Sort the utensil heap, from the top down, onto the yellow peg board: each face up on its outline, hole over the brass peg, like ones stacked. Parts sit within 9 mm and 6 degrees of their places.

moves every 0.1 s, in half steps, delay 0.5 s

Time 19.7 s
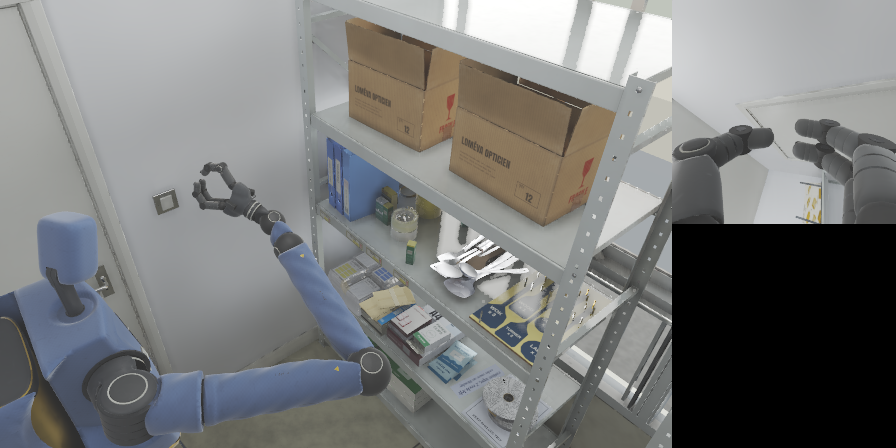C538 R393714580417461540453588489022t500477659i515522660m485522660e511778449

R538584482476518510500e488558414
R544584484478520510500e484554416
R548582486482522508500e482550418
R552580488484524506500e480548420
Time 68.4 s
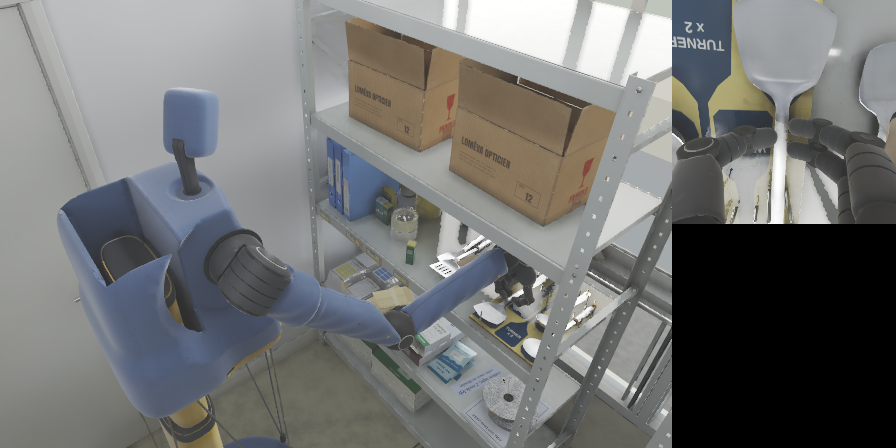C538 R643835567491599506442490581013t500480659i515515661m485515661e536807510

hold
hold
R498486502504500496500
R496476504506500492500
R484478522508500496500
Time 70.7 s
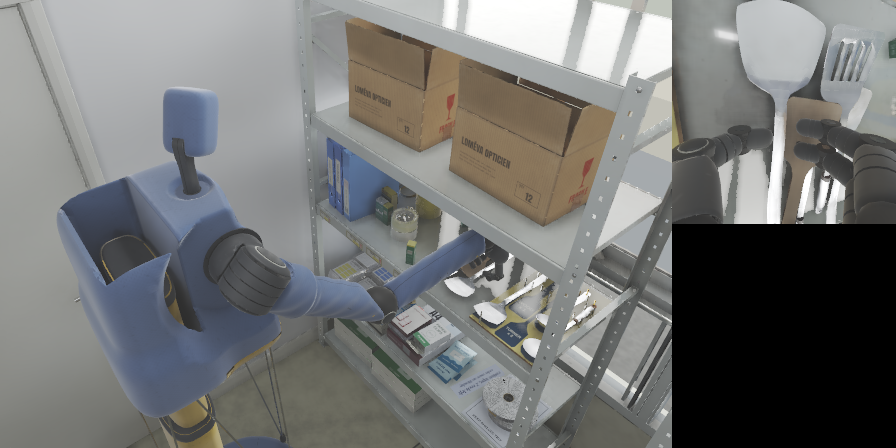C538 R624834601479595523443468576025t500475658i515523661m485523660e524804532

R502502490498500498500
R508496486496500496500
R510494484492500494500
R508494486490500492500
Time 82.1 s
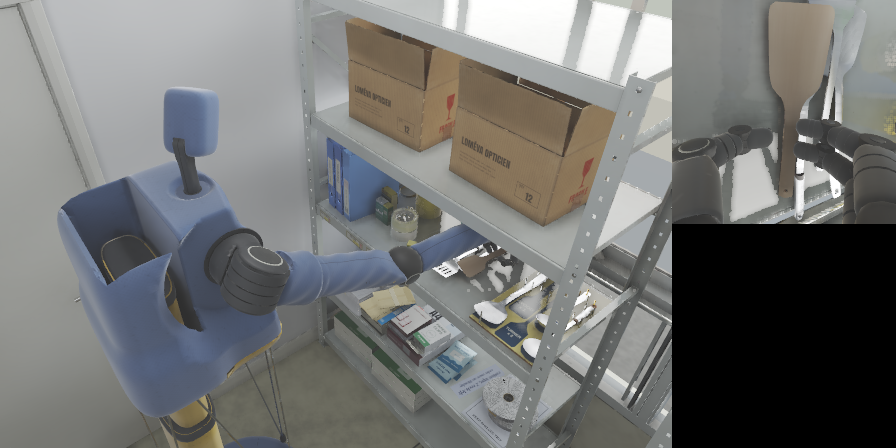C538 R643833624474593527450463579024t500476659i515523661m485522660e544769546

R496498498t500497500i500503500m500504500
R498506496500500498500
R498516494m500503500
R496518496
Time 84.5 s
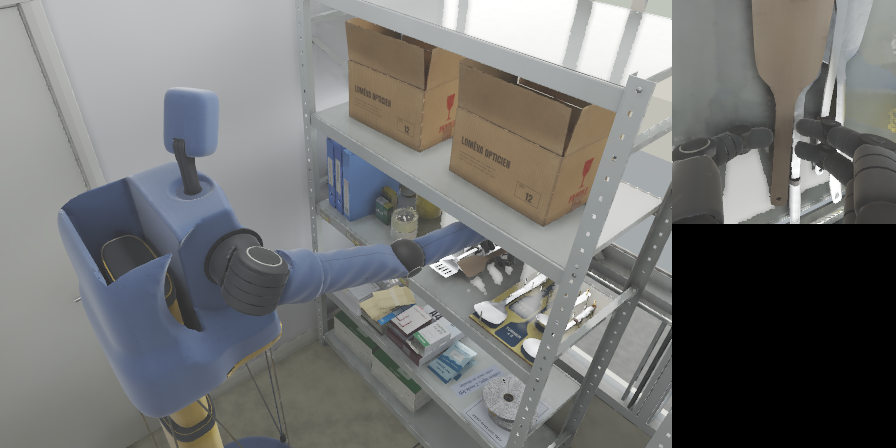C538 R643838626475593528451463579023t500477659i515522661m485523660e544768547

Rt500504498i500496499
Rt500505498i500496499m500497499
R496494498t500506497i500495499m500496499
R496488498
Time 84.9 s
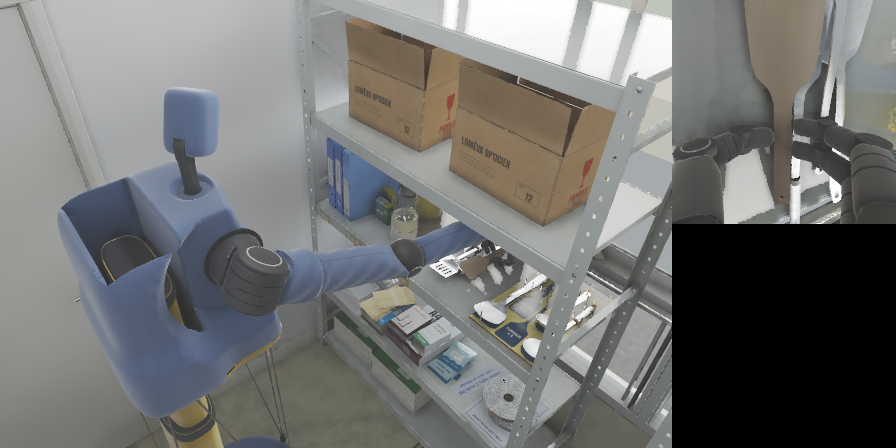C538 R643838626475593528451463579020t500476659i515520660m485519660e544768547

R494482498t500507496i500494498m500495498
R494478498
R496476498t500508496i500493497m500494498
R496472498
R496474498t500509495i500492496m500494497
hold
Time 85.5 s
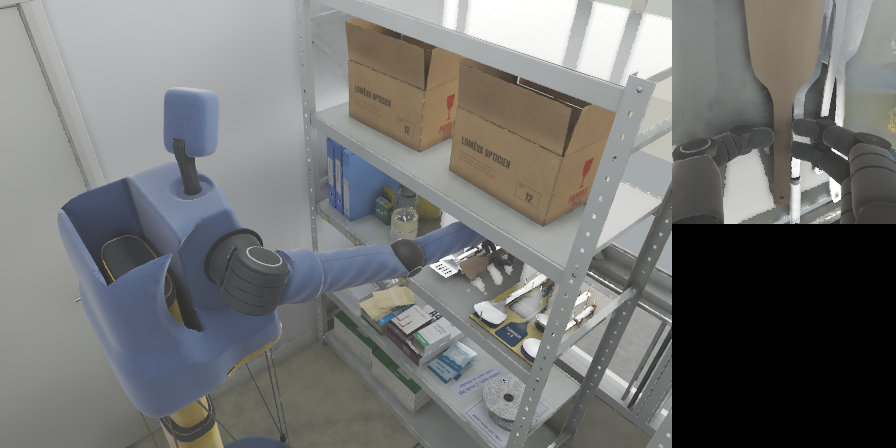C538 R643837626475593528451463579019t500477659i515518661m485518660e544768547

Rt500510495i500491496m500493497
hold
hold
R504490486498500498500
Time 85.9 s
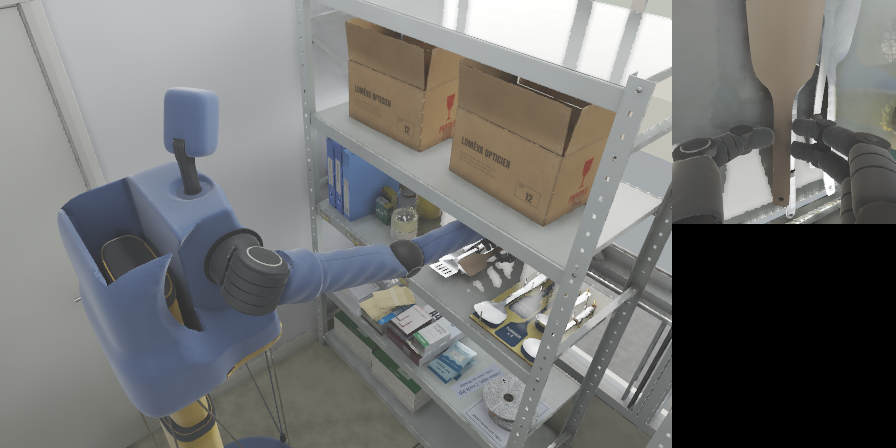C538 R643832626475593528450463578018t500477659i515518661m485518660e543768547

R514484472496500494500
R524478456496500490500
R532472444494500488500
R540468436490500486500
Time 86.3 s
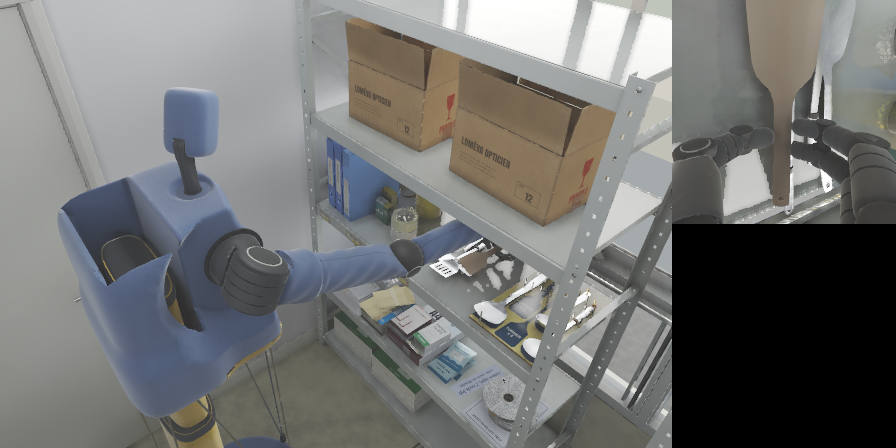C538 R643832626475593528451463579018t500477660i515518661m485518660e543768547

R542470432488500484500
R542472432488500484500
R542472432490500484500
R542476430488500484500
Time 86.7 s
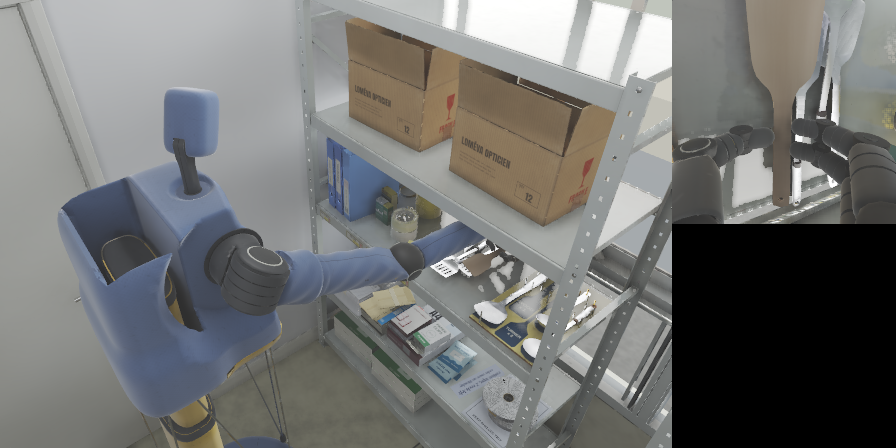C538 R648829619480595526449468579018t500477660i515518661m485518660e544773543

R544482430486500484500
R546490430486500488500
R544502432486498494500t500511494i500491495
R542514436486500502500
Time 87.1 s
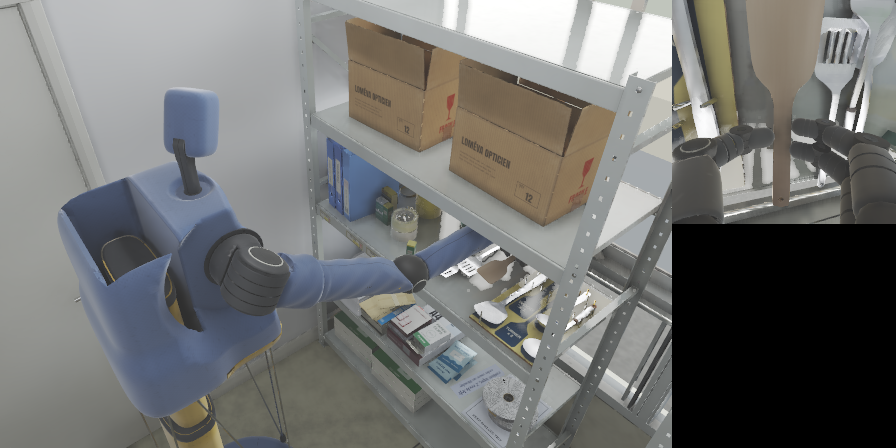C538 R657824606490598519446479581018t500477660i515518661m485518660e547776536

R538524444486500508500e548418490
R526524460490500508500e542416500
R516514472492500504500e534428504
R504504484494500502500
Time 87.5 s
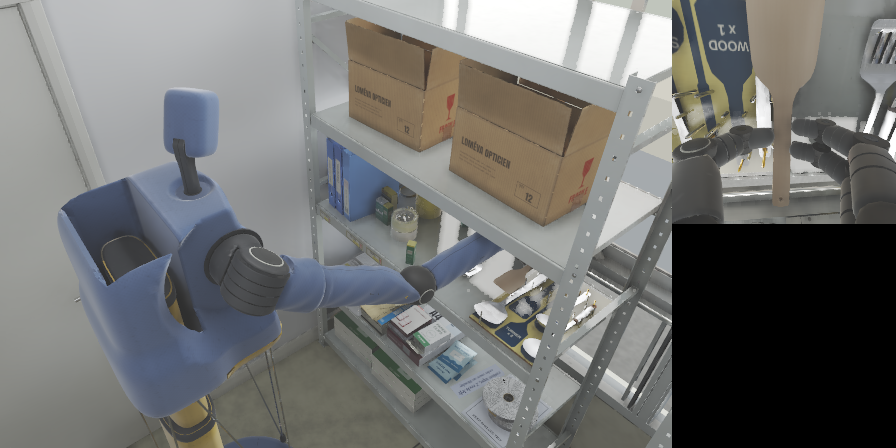C538 R669821589502600508444494583018t500477660i515518661m485518660e554777525

R496496494498500500500
hold
hold
hold
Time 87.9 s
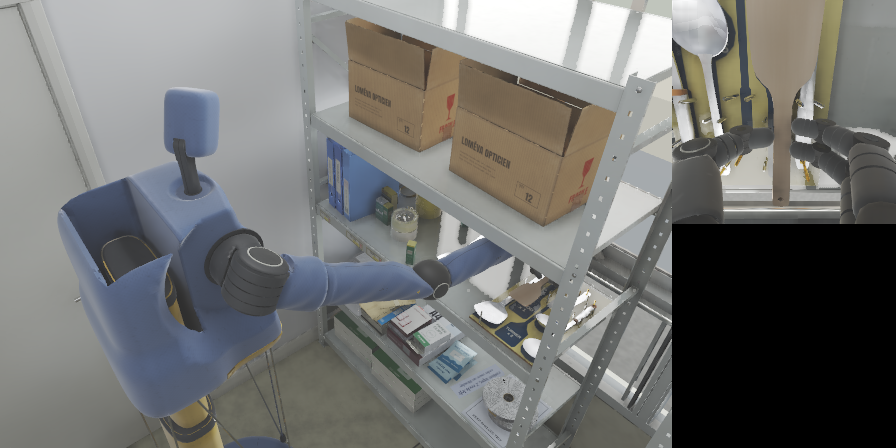C538 R677826579497600500444498583018t500477660i515518661m485518660e560766523

hold
hold
R494494500
hold
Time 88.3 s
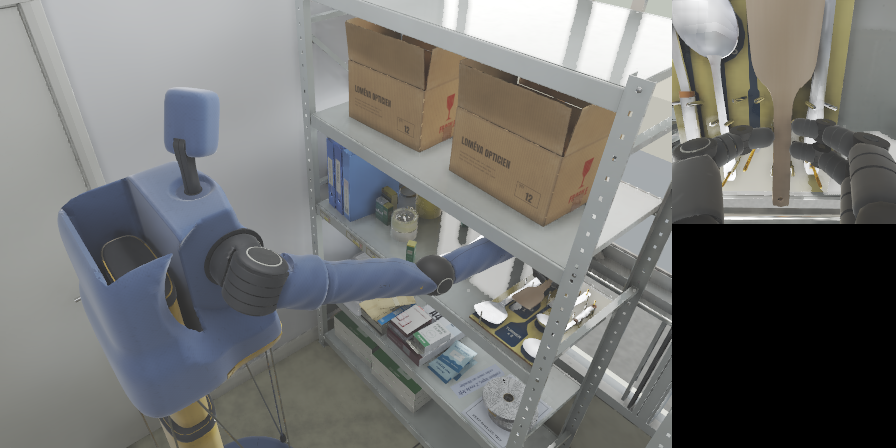C538 R678827577496600498444499583018t500477660i515518661m485518660e562763523

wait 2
R494502500
R494506500i500490494m500494498
R494506500
R494506498500500500500
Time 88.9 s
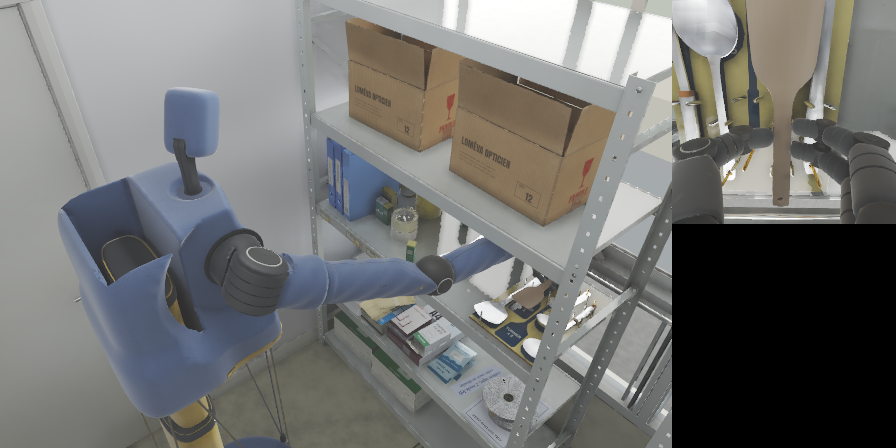C538 R678827577496600498444499583018t500477660i515518661m485518660e562763523

R494506498
R494506498498500498500
R494504500492500494500
R494504500488500490500
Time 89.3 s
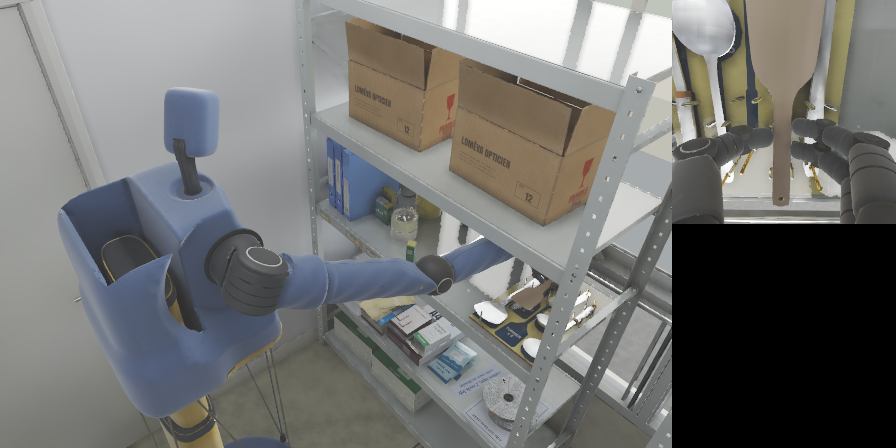C538 R678829577496600498444499583018t500477660i515518661m485518660e562763523

R494502500486500488500
R494502500486500490500
R494502500488500490500
R494502500490498490500
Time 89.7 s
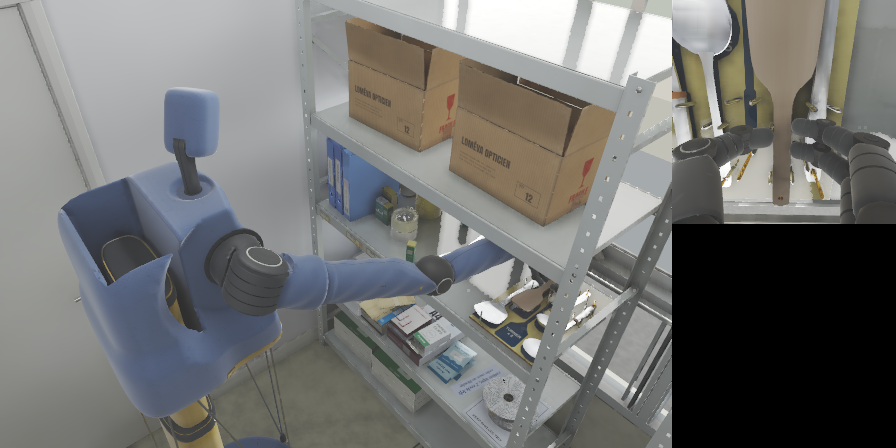C538 R678831577497600497444501583018t500477660i515518661m485518660e561764523

R494504500490498492500
R496500500490500492500
R494498500
hold
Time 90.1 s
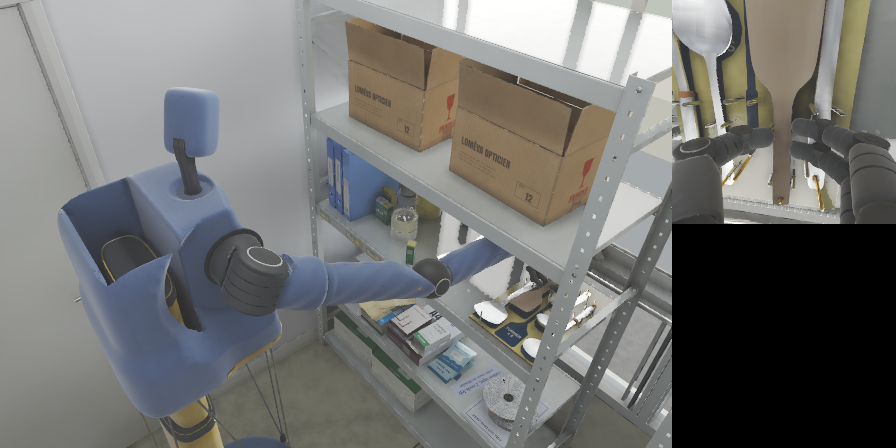C538 R678833578506599486444515582018t500477660i515518661m485518661e559768523

hold
Rt500508496i500492496m500496499
Rt500503499i500497499m500499500
Rt500499500i500501500m500501500
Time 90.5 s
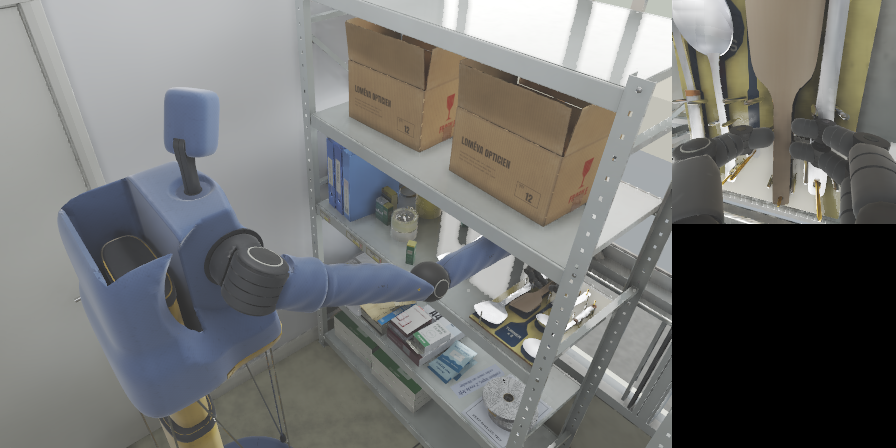C538 R678834578511597480445523580018t500477660i515518660m485518660e559770523

Rt500498500i500503500m500503500
Rt500496500i500504500m500504500
Rt500495500i500505500m500505500
Rt500494500i500507500m500507500
Rt500495500i500505500
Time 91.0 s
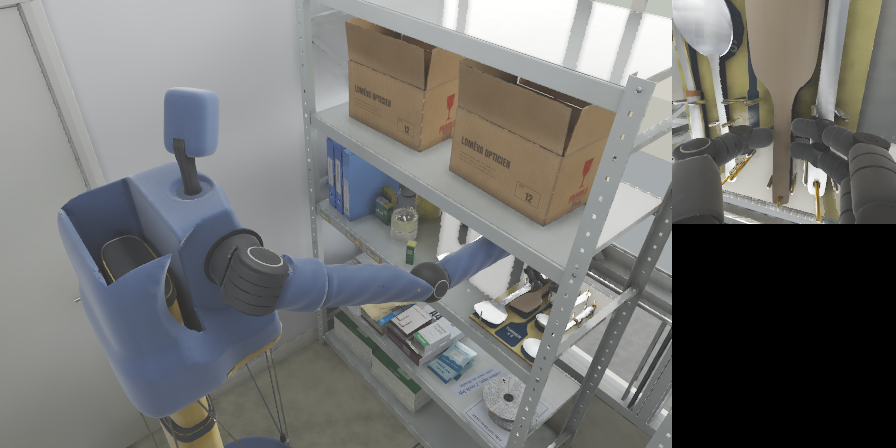C538 R678834578511597480445523580018t500476660i515518660m485517661e559770523

Rt500497499
Rt500502499
hold
hold
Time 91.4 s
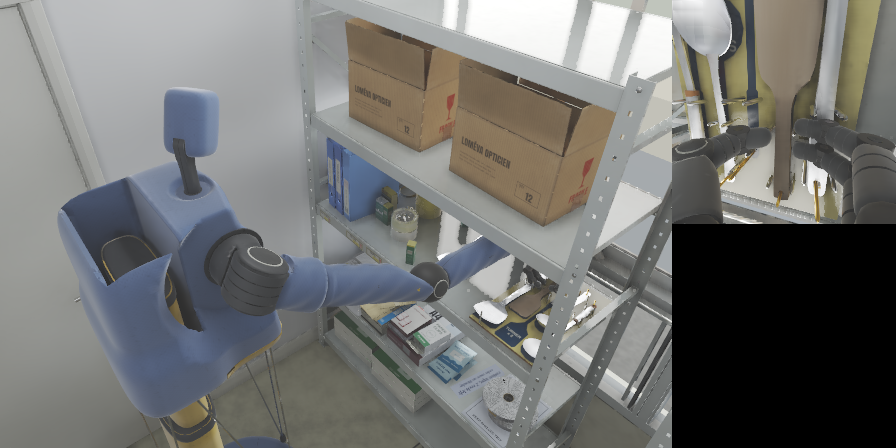C538 R678834578511597480445523580026t500473659i515522660m485522661e558770523

Rm500500499
Rt500501500
R498496498
hold
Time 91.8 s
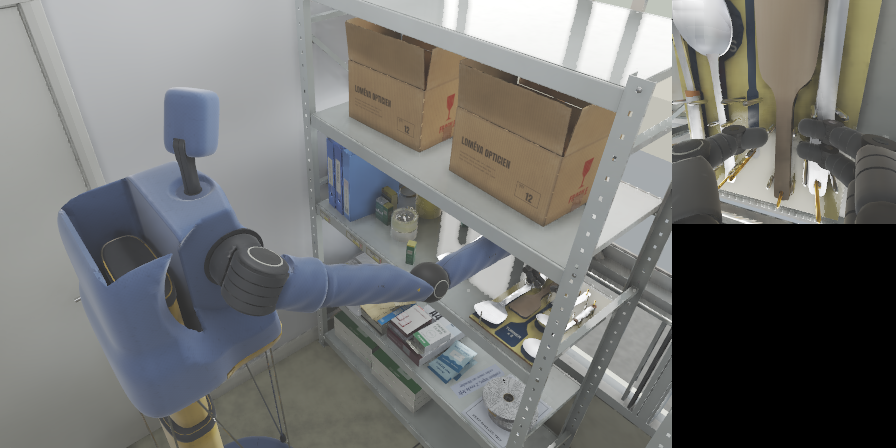C538 R678834578511597480445523580033t500470659i515526660m485526661e558770523

R496494498
R494494498498500500500
hold
hold
R496496498
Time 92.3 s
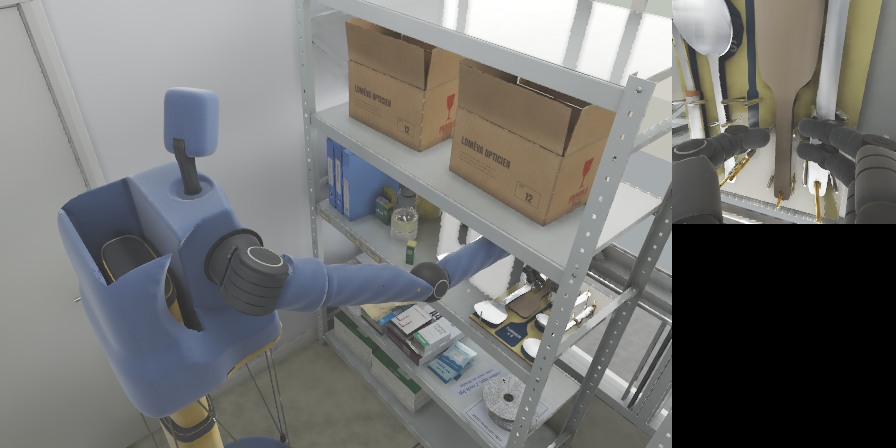C538 R678834578511597480445523580031t500472658i515526660m485526660e559770523

R496488500
R492474502
R482462512502500502500
R466456526504498506500
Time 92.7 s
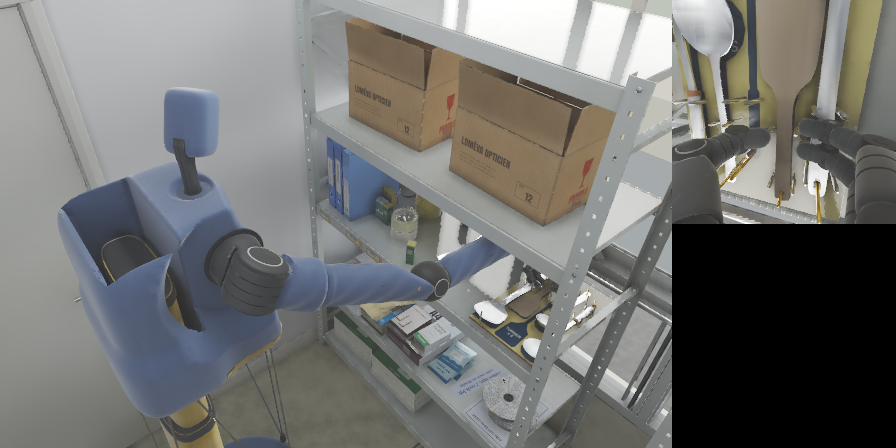C538 R678834578511597479445523580031t500473658i515526660m485526660e559769523

R448458544504498510500
R432470560504498512500
R424484570506498514500
R420496572506498514500
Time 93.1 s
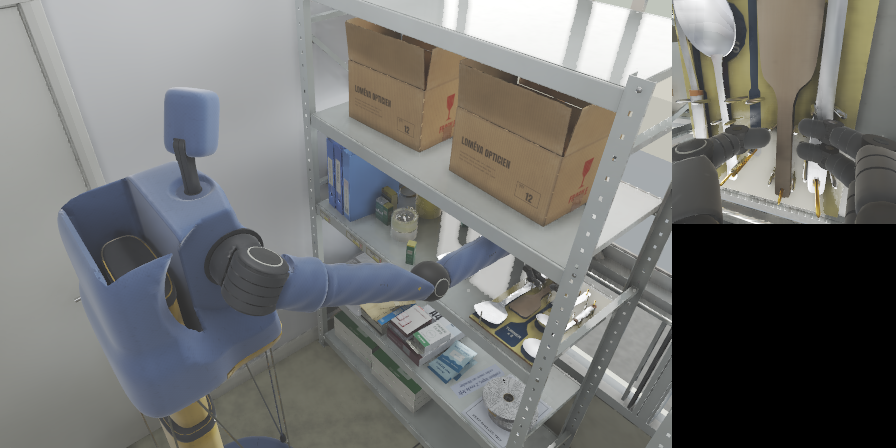C538 R677831578511597479445523580031t500473658i515526660m485526660e559770523

R418502574506496514500
R418506572506496514500
R418506572506498514500
R420508572504498514500
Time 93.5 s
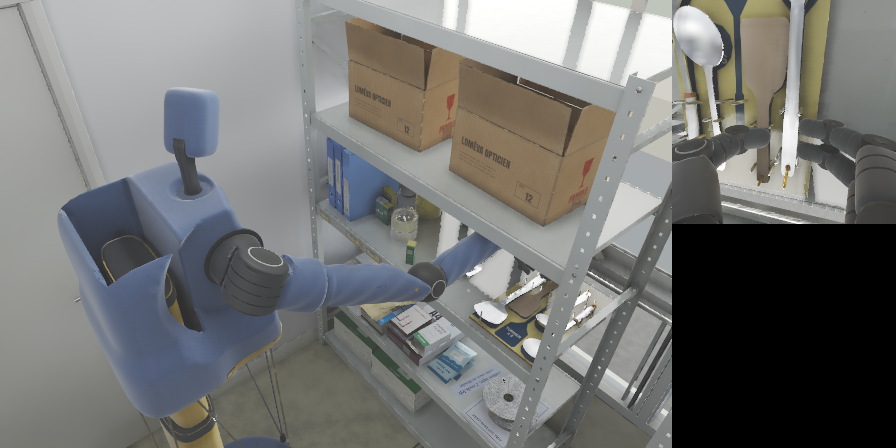C538 R667824587505598483442517580031t500473658i515526660m485526660e556772525

R422508570504498514500e474482552
R426508566506498512500e474484548
R430510560504498508500e474488542
R436514554502498506500
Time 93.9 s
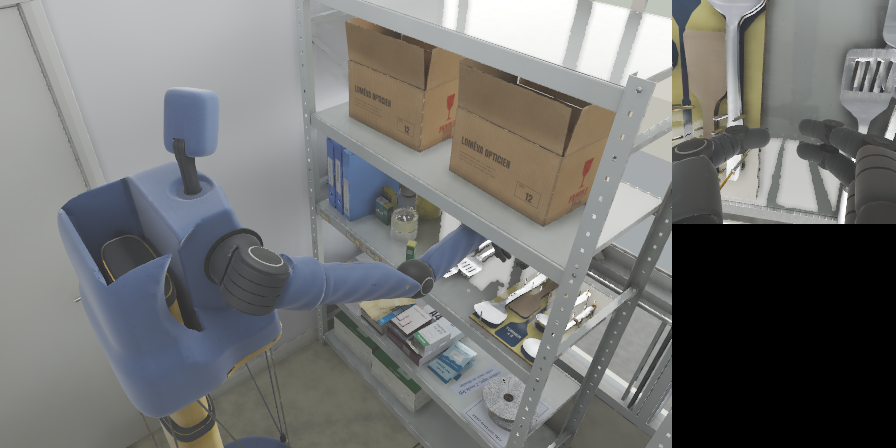C538 R648825604495599488439506579031t500473658i515526660m485526660e547777535

R446512548502500506500
R458510536502500504500
R472506522
R486502508
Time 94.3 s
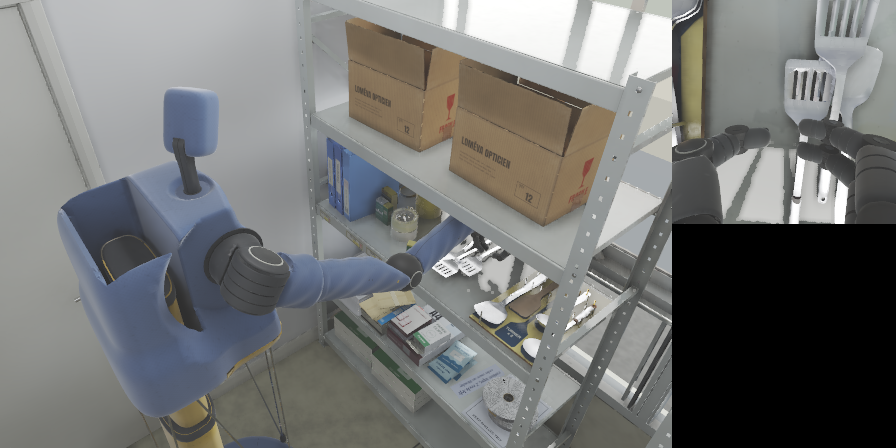C538 R633828618486599491437499578031t500473658i515526660m485526660e541777542

hold
hold
hold
hold
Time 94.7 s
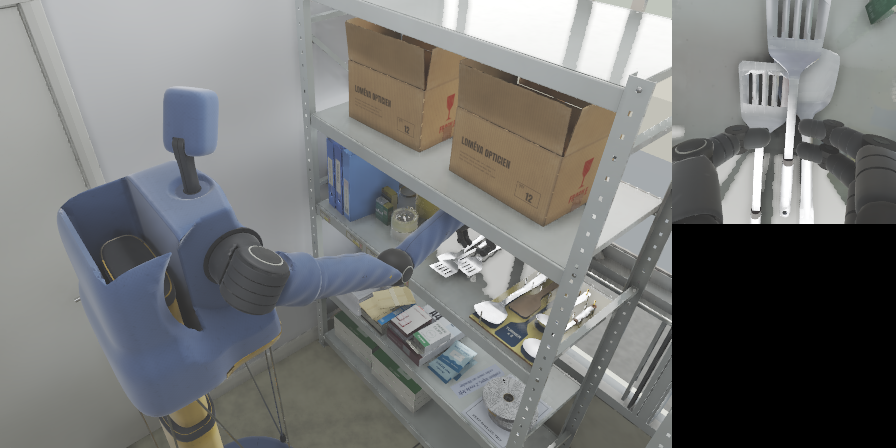C538 R622831628483598492437495577031t500473658i515526660m485526660e536778548

hold
hold
R498498500
hold
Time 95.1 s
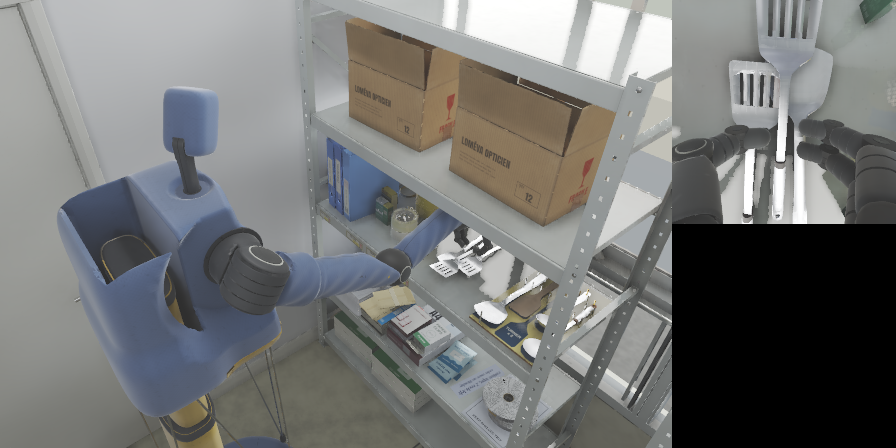C538 R620832630483598492437495577031t500473658i515526660m485526660e535778548

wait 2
R496506500t500505500i500495499m500495500
R498516500500500502500
R496520500i500495500
R496514500t500499500i500499500m500499500
R496506498t500502498i500497499m500498499
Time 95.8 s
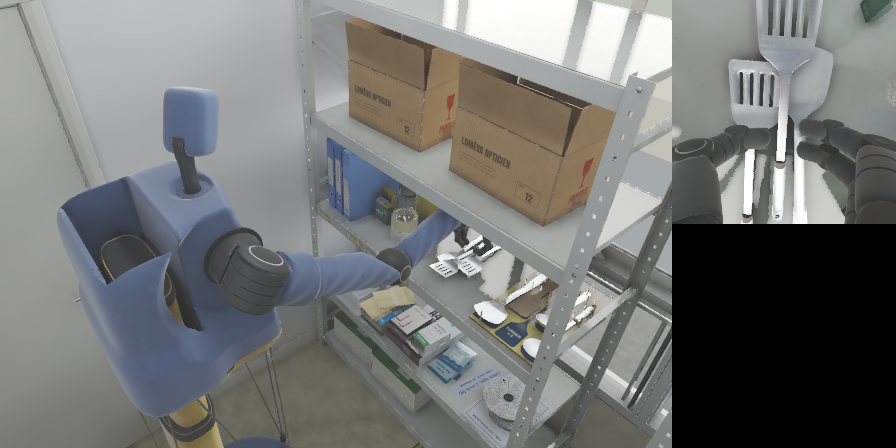C538 R620832630483598492437495577031t500473658i515526660m485526660e535778548

R496498498t500499500i500499500m500499500
Rt500503499i500496499m500496499
Rt500501500i500499500m500499500
Rt500502501i500498501m500498501
